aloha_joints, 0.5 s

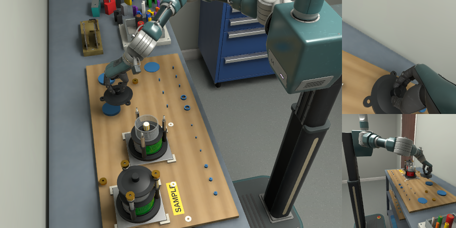R joints 81 55 -97 103 45 -64 74, 594 -226 134, 0 -1 -100, 98 -22 0, 14, tips 16 32 124, 24 62 126, 7 60 125, -10 41 57, -21 41 52. Torso joints 797. Base. Camera 627 813 1088, -15 -67 -73, -97 22 0
[1.415, 0.968, -1.688, 1.800, 0.784, -1.108, 1.289, 0.14, 0.016, 0.032, 0.124, 0.024, 0.062, 0.126, 0.007, 0.060, 0.125, -0.010, 0.041, 0.057, -0.021, 0.041, 0.052, 0.797, 0.000, 0.000, 0.000]

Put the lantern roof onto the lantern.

[1.510, 1.021, -1.708, 1.840, 0.991, -0.930, 0.874, 0.00, 0.017, 0.051, 0.118, 0.022, 0.052, 0.123, 0.006, 0.050, 0.121, -0.010, 0.043, 0.056, -0.022, 0.042, 0.051, 0.797, 0.000, 0.000, 0.000]
